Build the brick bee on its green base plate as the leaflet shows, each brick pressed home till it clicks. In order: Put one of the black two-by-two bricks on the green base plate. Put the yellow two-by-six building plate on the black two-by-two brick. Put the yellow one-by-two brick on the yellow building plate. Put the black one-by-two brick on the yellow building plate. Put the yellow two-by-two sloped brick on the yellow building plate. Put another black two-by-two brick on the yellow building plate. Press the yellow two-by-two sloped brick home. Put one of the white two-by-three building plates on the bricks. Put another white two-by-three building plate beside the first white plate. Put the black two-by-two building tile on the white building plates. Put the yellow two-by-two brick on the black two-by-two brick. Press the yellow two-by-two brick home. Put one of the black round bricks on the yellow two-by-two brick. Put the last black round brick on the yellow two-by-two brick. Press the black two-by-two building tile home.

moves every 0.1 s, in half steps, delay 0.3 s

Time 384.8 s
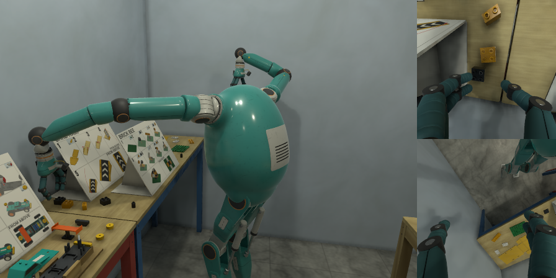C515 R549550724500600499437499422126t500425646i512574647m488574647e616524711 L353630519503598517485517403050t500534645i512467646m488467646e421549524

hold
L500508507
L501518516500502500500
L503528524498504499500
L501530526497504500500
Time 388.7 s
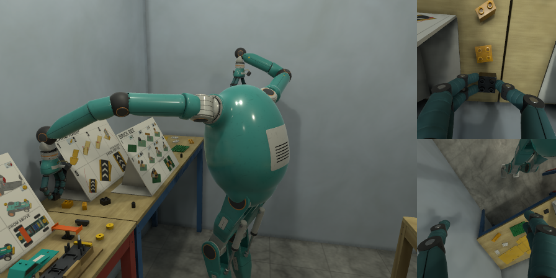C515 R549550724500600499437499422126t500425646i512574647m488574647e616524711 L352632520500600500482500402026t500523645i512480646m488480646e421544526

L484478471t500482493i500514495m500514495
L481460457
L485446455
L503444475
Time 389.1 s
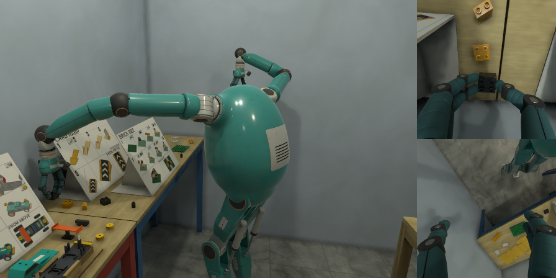C515 R549550724500600499437499422126t500425646i512574647m488574647e616524711 L351630518500600500482500402026t500523645i512480646m488480646e420544526

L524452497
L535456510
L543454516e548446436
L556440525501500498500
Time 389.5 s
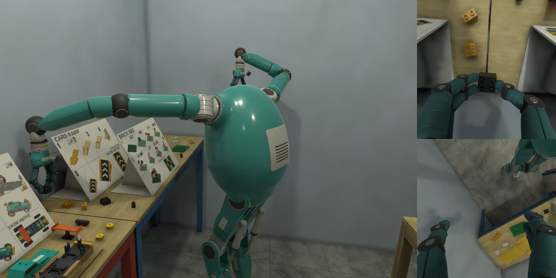C515 R549550724500600499437499422126t500425646i512574647m488574647e616524711 L350620511500600500482500402026t500523645i512480646m488480646e420545526

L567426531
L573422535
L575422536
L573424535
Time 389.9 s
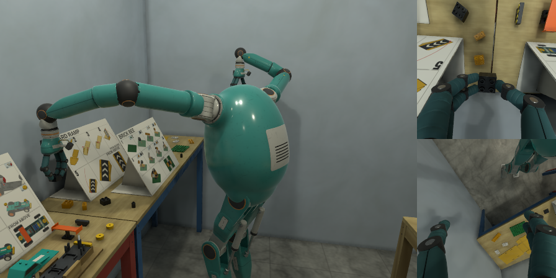C515 R549550724500600499437499422126t500425646i512574647m488574647e616524711 L360607515500600500482500402026t500523645i512480646m488480646e431532513

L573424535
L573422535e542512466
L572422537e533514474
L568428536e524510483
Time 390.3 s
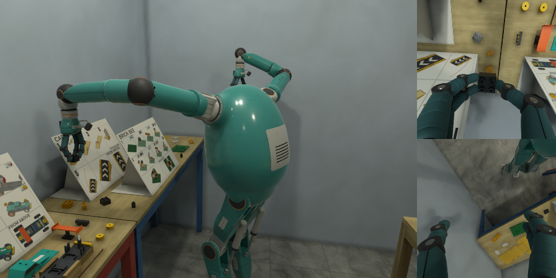C515 R549550724500600499437499422126t500425646i512574647m488574647e616524711 L376591523499600500481499402026t500523645i512480646m488480646e446529499

L558438529
L544454521
L528472513
L513488507
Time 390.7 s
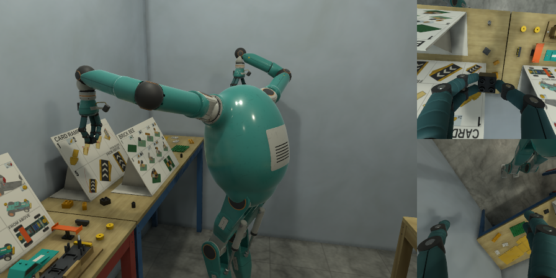C515 R549550724500600499437499422126t500425646i512574647m488574647e615525711 L390574530499600499482499402026t500523645i512480646m488480646e454531492

hold
L499500502501500498500
hold
B501499498
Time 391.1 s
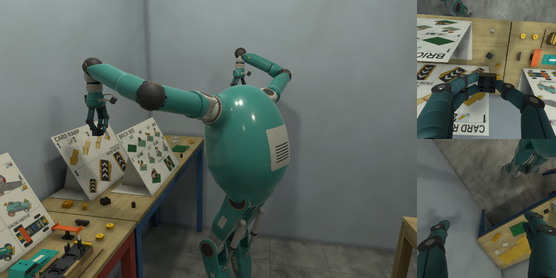C515 R549550724500600499437499422126t500425646i512574647m488574647e615525711 L395569532500600500482499402026t500523645i512480646m488480646e455531491

B504496489
B508492475
B513487460
B517482448
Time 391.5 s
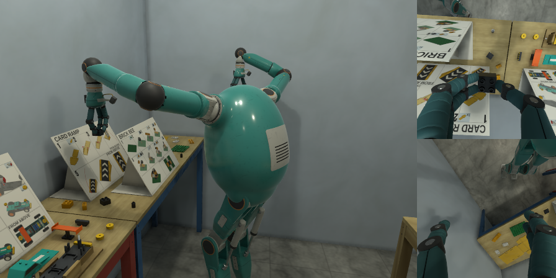C515 R549550724500600499437499423126t500425646i512574647m488574647e616525711 L395569533500600500481500402026t500523645i512480646m488480646e455531492

B521478438
B523476430
B524475426
B523475426
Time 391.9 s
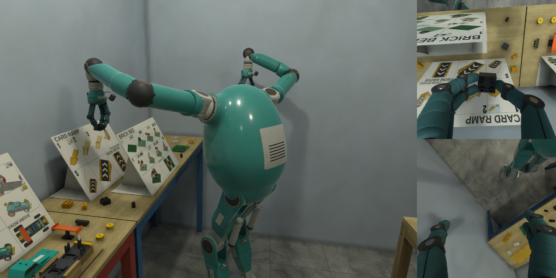C515 R565550731500600499427499431126t500425646i512574647m488574647e627525710 L387569560500600500469500405026t500523645i512480646m488480646e444531509

B522475430
B521477436
B518481444
B514485455
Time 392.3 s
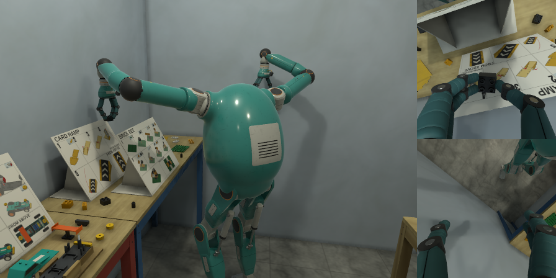C515 R592550737500600499414499449126t500425646i512574647m488574647e648525703 L382569610500600500449500414026t500523645i512480646m488480646e426531546

L499502496 B510490469
B505495484
hold
hold
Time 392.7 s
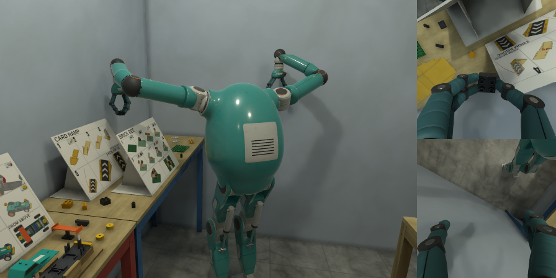C515 R613550738499600499407499463126t500425646i512574647m488574647e664525695 L386569645500600499436500423026t500523645i512480646m488480646e419531578

hold
hold
hold
hold
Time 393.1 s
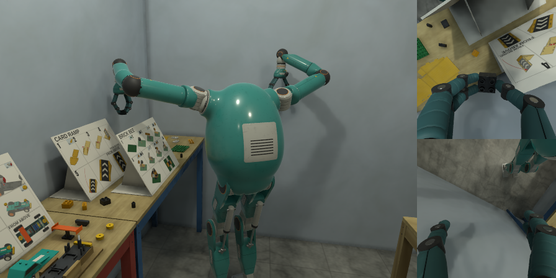C515 R615550737499600499407499464126t500425646i512574647m488574647e667525693 L386569647500600500435500424026t500523645i512480646m488480646e418531583

hold
L502502502500502500500
L511510511500512500500
L522520524500524500500
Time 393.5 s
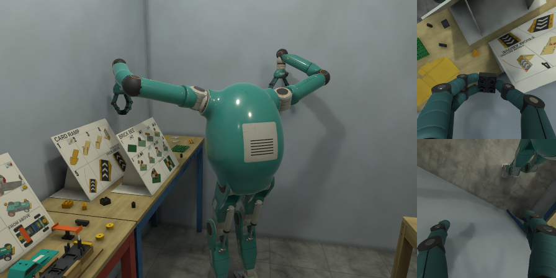C515 R615550738499600499407499464126t500425646i512574647m488574647e667525693 L386569648500600500435500424026t500523645i512480646m488480646e418531583

L536534540500540500500
L549546553500554500500
L556552562500564498500
L560554566502568498500
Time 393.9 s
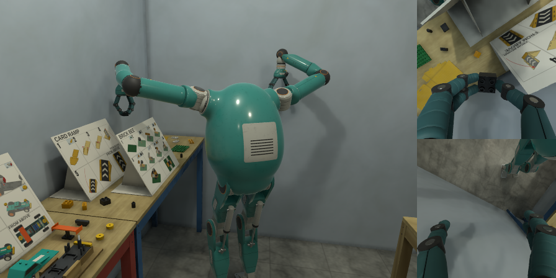C515 R615550738499600499407499464126t500425646i512574647m488574647e667525693 L390572651500600500426500433026t500523645i512480646m488480646e418531583

L562558566502570498500
L564558567500570498500
L562556566500568498500
L562556566502568498500
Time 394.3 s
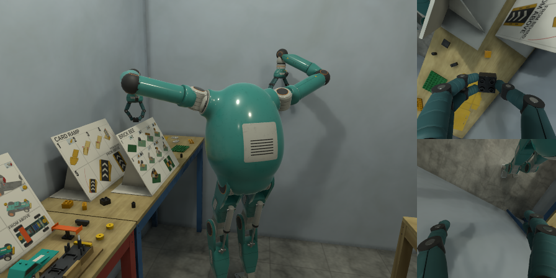C515 R615550738500600499407499464126t500425646i512574647m488574647e667525693 L402584664501600500403501474026t500523645i512480646m488480646e415529589

L562556566502570498500
L562556566500570500500
L562556568500568500500e491494594
L562558568500568498500e494496598
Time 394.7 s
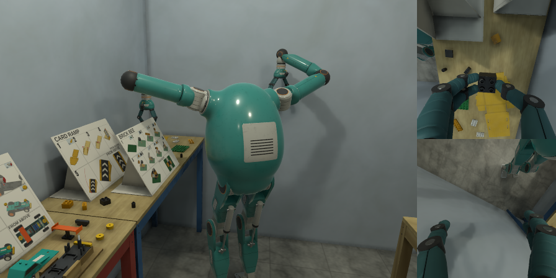C515 R615550738500600499407499464126t500425646i512574647m488574647e667525693 L416596679502600499403502526026t500523645i512480646m488480646e411527603

L560556568500570498500e500502600
L560556566500570500500
L562556566500568500500
L564556567500568498500
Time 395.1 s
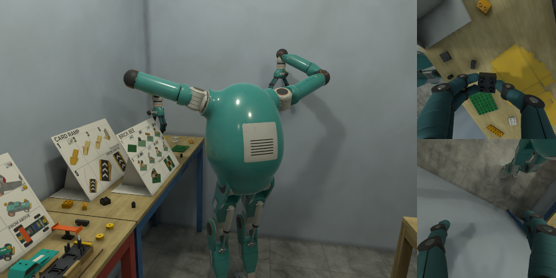C515 R615550738500600499407499464126t500425646i512574647m488574647e667525693 L429609693502600497429503570026t500523645i512480646m488480646e409526623

L562558566500568500500
L560556566500568500500
L558552562500564500500
L551548555500558500500e537530576
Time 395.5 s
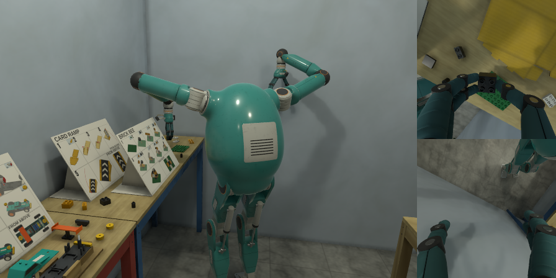C515 R615550738500600499407499464126t500425646i512574647m488574647e667525693 L443621707501600496473504596026t500523645i512480646m488480646e411530646

L534538538500540500500
L520526520502522500500
L509518507502510500500
L504506504
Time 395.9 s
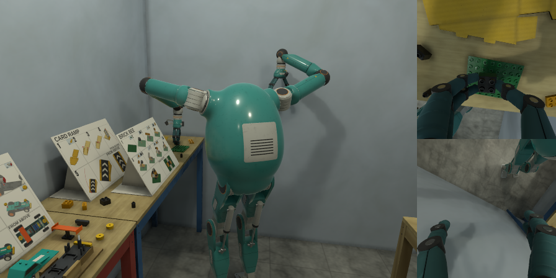C515 R615550738499600499407499464126t500425646i512574647m488574647e667525693 L454632720499600495517505598026t500523645i512480646m488480646e418538665

hold
L500500500500500500500
hold
hold
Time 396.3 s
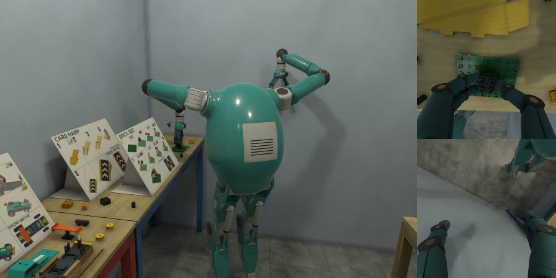C515 R615550738499600499407499464126t500425646i512574647m488574647e667524693 L456635721498600496524504597026t500523645i512480646m488480646e420540669

hold
L500506498498502498500
L502510498
L502510498
hold
L500504498
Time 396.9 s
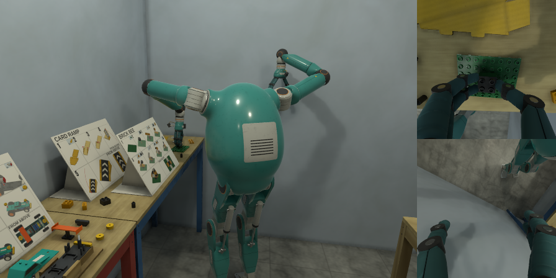C515 R615550738499600499407499464126t500425646i512574647m488574647e667524693 L456636721499600495525505597026t500523645i512480646m488480646e420540669

L502504500
L502506500
hold
L500504500
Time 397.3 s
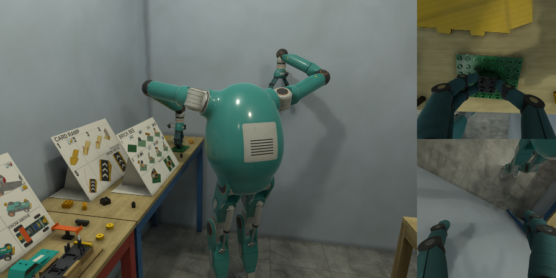C515 R615550738499600499407499464126t500425646i512574647m488574647e667524693 L457637721499600495525505597026t500523645i512480646m488480646e420541669

L500508500
L500510500
L498510498
L498510498
Lt500480492i500515495m500515495
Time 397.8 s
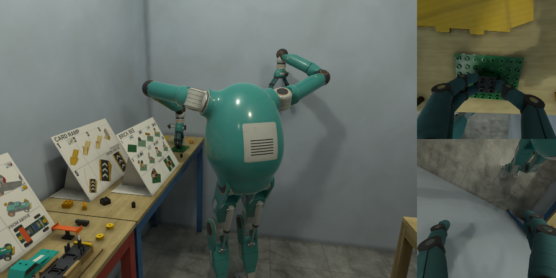C515 R615550738499600499407499464126t500425646i512574647m488574647e667524693 L457638721499600495525505597026t500522645i512480646m488480646e420542670

Lm500516495
Li500516495
hold
hold
L500514498
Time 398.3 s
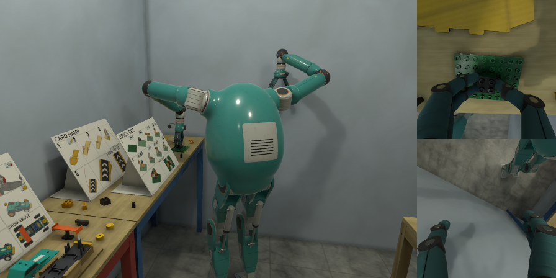C515 R615550738499600499407499464126t500425646i512574647m488574647e667524693 L457638721499600496525504597026t500522645i512479646m488479646e420542670

L500518498
L498518498
L498520498
hold
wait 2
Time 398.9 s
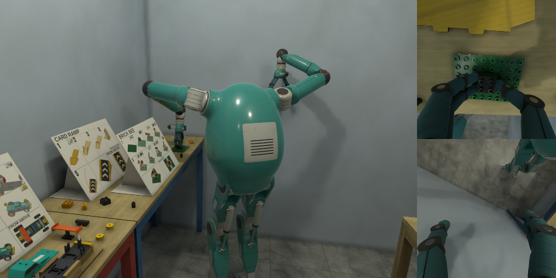C515 R615550737499600499407499464126t500425646i512574647m488574647e667524693 L457639721499600496525504597026t500522645i512479646m488479646e420543670

L498510498t500485495i500513496m500513496
L498502498t500495499i500505499m500505499
L498500498t500501500i500499500m500499500
Lt500502500i500498500m500498500
Lt500503500i500497500m500497500
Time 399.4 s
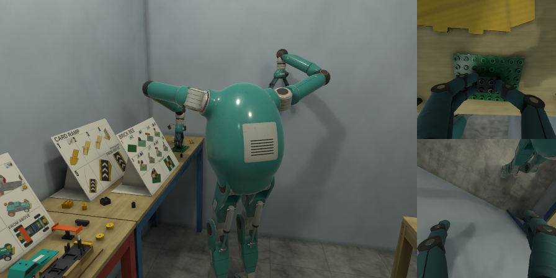C515 R616550738499600499407499464126t500425646i512574647m488574647e667524693 L457639721499600496525505597026t500522644i512479646m488479646e420543670

Li500497500m500497500
hold
hold
hold
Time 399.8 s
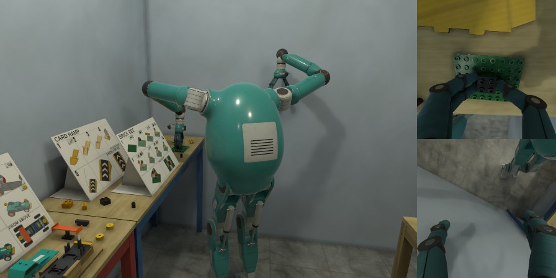C515 R615550738499600499407499464126t500425646i512574647m488574647e667525693 L457638721499600495525505597032t500525645i512477646m488477646e420543670

L502500500t500501499
L502498500
L500492500t500500501i500499500m500499500
L500480500t500501501
L500470500
L500470500i500499500m500499500
L500474500t500501500
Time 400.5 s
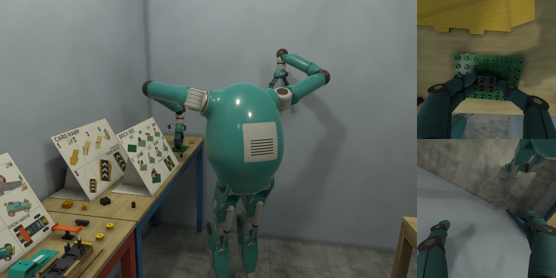C515 R615550738499600499407499464126t500425646i512574647m488574647e667525693 L457637721499600495525505597035t500527645i512474646m488474646e420541669

L500484500
hold
hold
hold
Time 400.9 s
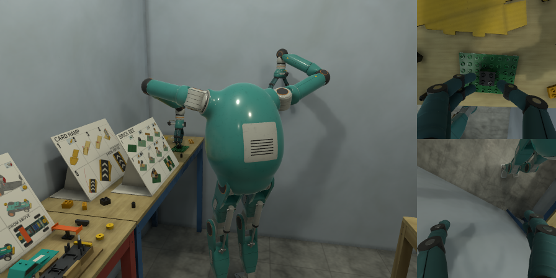C515 R615550738499600499407499464126t500425646i512574647m488574647e667524693 L457632721499600496525504597037t500527645i512474647m488473647e420539668

hold
Li500499500
Lt500507503i500493502m500493502
Lt500518505i500479504m500479504
Lt500537503i500463502m500463502
Lt500540498i500462499m500461499
Lt500531496m500474497
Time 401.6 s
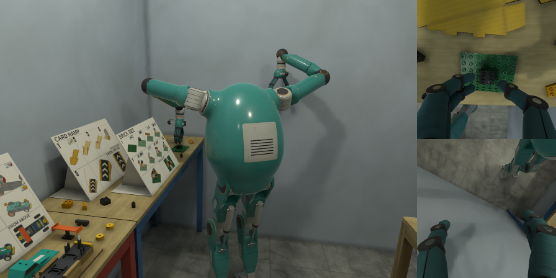C515 R615550738499600499407499464126t500425646i512574647m488574647e667524693 L457631721499600495525505597044t500531647i512470648m488470648e420539668

Lt500515496i500485496m500485496
Lt500506498
hold
L502500502500502500500t500497500i500503500m500503500
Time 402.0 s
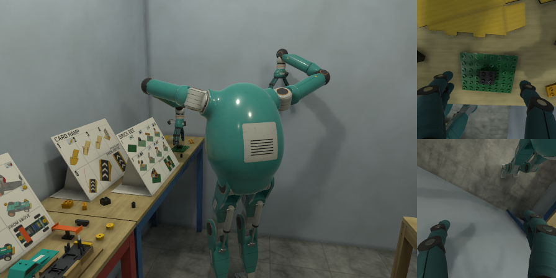C515 R615550738499600499407499464126t500425646i512574647m488574647e667524693 L457631721499600495525505597125t500573647i512431648m488431648e420539668

L505500515500510498500t500488500i500512500m500512500
L509502529500520498500i500512500m500512500
L514504544500530500500t500490499i500511499m500511499
L517504552502534500500t500493499i500511499m500511499e530508541
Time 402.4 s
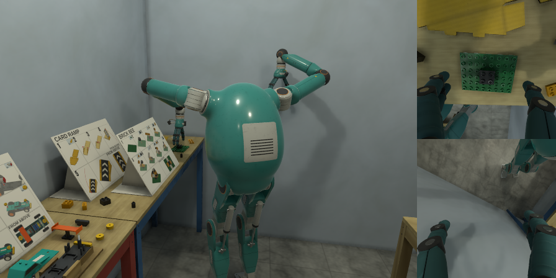C515 R615550738499600499407499464126t500425646i512574647m488574647e667524693 L457631721499600495526505596126t500573646i512429647m488429647e420539668

L519502556502536500500t500494500i500512500m500512500
L519502556502538500500t500494500i500513500m500513500
L519502556502538500500t500494500i500513496m500513496
L517504554502538500500t500492500i500512492m500512492
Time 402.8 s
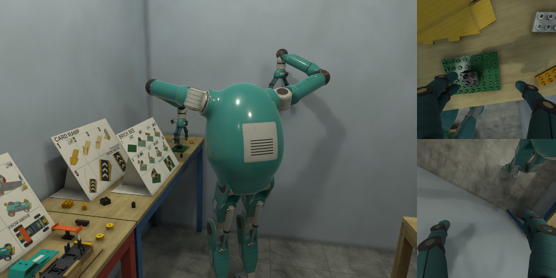C515 R615550738500600499407499464126t500425646i512574647m488574647e667525693 L460632731499600496547504588099t500560646i512444646m488444646e424541674

L517504554502536498500t500492499i500514485m500514485
L517504554502536498500t500491499i500512488m500512488
L517504556502538500500t500491495i500504493m500504493
L517502556502538500500t500490491i500503497m500503497
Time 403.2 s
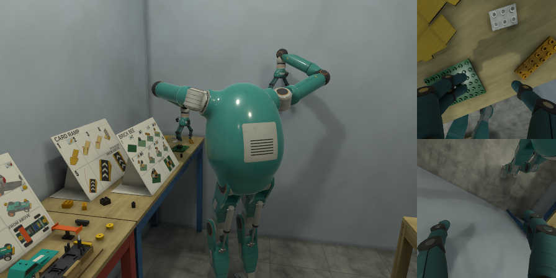C515 R615550738499600499407499464126t500425646i512574647m488574647e667525693 L464632743499600497570503572074t500552646i512461641m488461641e431544682

L517502556502538498500t500490488i500502499
L517504554502536498500t500488490i500499500m500499500
L517504556502536500500t500491498i500504498m500504498
L517506552502536500500t500502502i500501500m500501500
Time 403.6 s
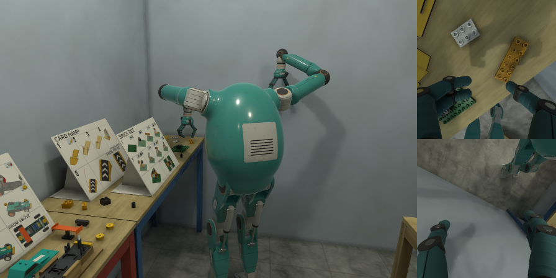C515 R615550738500600499407499464126t500425646i512574647m488574647e667525693 L467633755499600499587502550054t500540640i512469631m488469631e440549689

L512514537502526500500t500501497
L506520521500514500500t500499495
L501516508500506500500t500497496m500501500
Lt500494498i500506498m500506498
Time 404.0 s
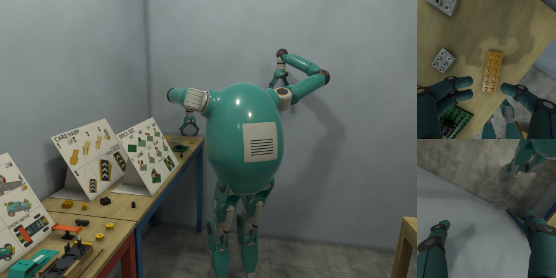C515 R615550738500600499407499464126t500425646i512574647m488574647e667525693 L471634766500600500597500526045t500533635i512471630m488471630e451554696

Lt500499500i500500499m500500499
Li500499500m500499500
Lt500501500
hold
